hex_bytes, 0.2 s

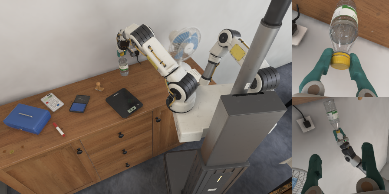R 129 900 918, -91 0 41, -41 0 -91, 72. L -177 835 1097, -23 91 34, -84 0 -55, 24. Camera 1839, -2 76 65, 100 2 0

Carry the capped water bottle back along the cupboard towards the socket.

80080080080080080001A6FB84D8B97FC8027EBFFF
